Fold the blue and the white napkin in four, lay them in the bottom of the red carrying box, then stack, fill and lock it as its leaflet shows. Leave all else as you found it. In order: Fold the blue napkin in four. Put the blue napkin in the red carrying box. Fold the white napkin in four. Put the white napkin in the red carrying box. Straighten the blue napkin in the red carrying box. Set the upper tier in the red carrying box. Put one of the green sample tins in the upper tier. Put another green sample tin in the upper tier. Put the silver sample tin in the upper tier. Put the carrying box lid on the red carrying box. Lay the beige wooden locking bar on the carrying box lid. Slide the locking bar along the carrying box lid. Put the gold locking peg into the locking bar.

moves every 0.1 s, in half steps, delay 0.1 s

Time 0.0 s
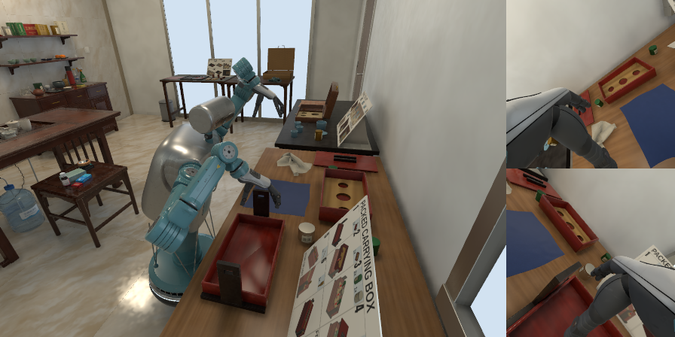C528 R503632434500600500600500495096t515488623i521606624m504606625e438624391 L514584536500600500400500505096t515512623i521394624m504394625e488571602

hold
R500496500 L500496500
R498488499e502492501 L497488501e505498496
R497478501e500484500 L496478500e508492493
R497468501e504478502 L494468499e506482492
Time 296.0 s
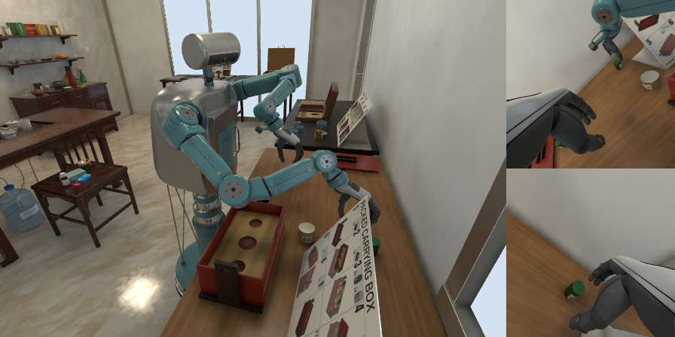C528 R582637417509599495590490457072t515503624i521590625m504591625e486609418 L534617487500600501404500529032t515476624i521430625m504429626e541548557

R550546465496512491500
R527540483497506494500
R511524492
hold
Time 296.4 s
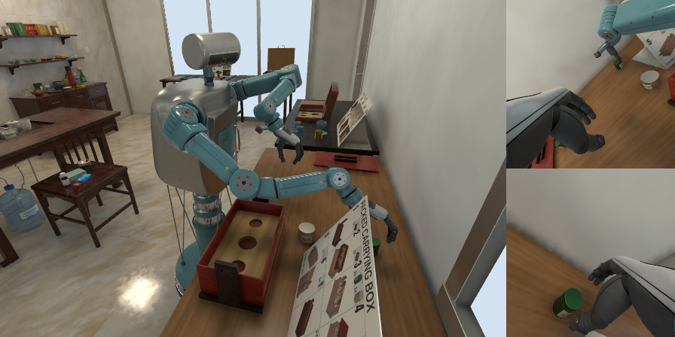C528 R593647410514599491585484450074t515502624i521591625m504591625e492607425 L534617487500600501404500529032t515476624i521430625m504429626e541548557

hold
hold
R500500500
R503510504
R508528511501502498500
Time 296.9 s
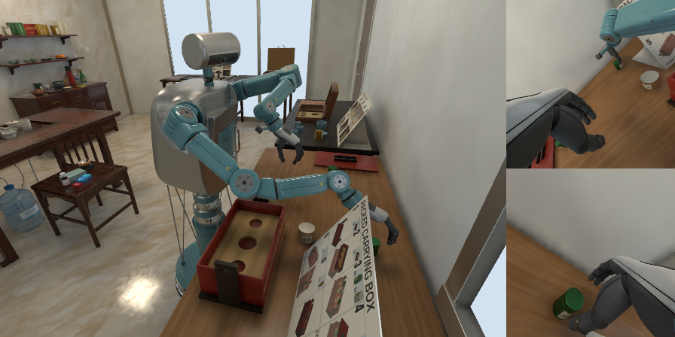C528 R593648409515598491585483450074t515502624i521591625m504591625e492607425 L534617487500600501404500529032t515476624i521430625m504429626e541548557

R509542514
R504546509
R501536503
R500518500
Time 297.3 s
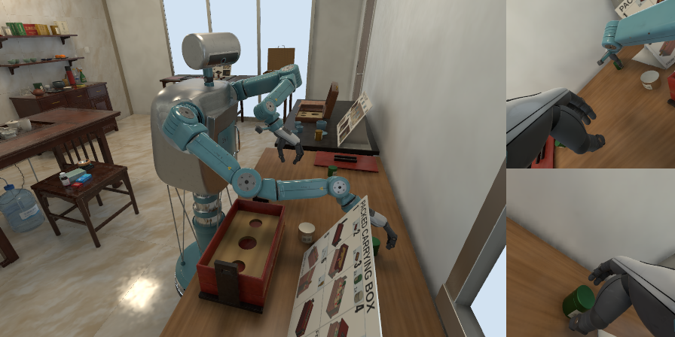C528 R595655411515598491585482450074t515502624i521591625m504591625e493609429 L534617487500600501404500529032t515476624i521430625m504429626e541548557

hold
hold
Rt500505500i500497500m500497500
Rt500507500i500495500m500495500
R500500500i500495500m500495500
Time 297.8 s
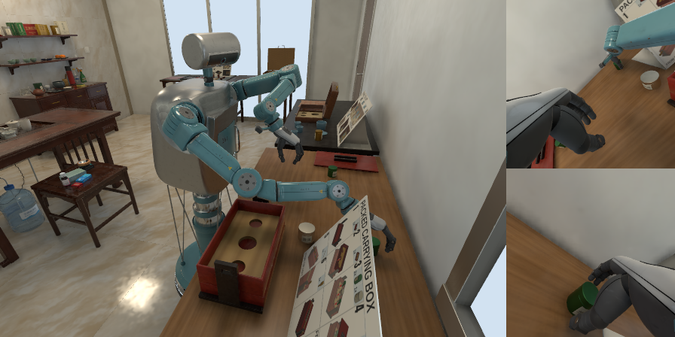C528 R595658411515598491585482450070t515505624i521590625m504590625e494609430 L534617487500600501404500529032t515476624i521430625m504429626e541548557

Rt500506500i500495500m500495500
Rt500505500i500495500m500495500
Rt500505500i500495500m500495500
Rt500504500i500495500m500495500
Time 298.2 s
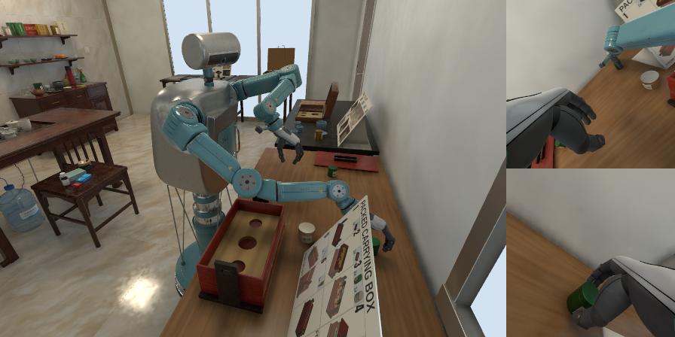C528 R595658411515598491585482450056t515512624i521583625m504583625e494609430 L534617487500600501404500529032t515476624i521430625m504429626e541548557

Rt500504500i500495500m500495500
Rt500504500i500495500m500496500
Ri500495500m500496500
Rt500504500i500495500m500496500
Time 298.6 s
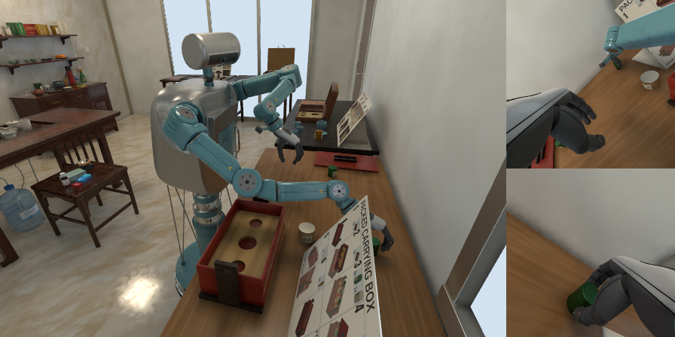C528 R595658411515598491585482450045t515517624i521577625m504578625e494609430 L534617487500600501404500529032t515476624i521430625m504429626e541548557

Ri500495500m500496500
Rt500499500i500498500m500496500
Ri500501500m500496501
Ri500501500m500496501
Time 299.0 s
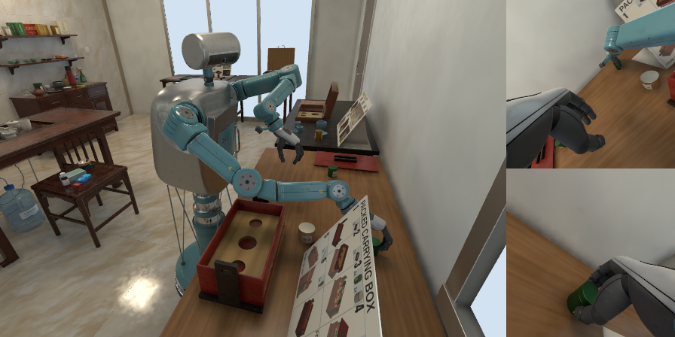C528 R595658411515598491585482450041t515517624i521574626m504573625e494609430 L534617487500600501404500529032t515476624i521430625m504429626e541548557

Rt500502500i500498500m500501500
Rt500506499i500495499m500500499
Rt500510499i500493499m500499499
Rt500510499m500497499
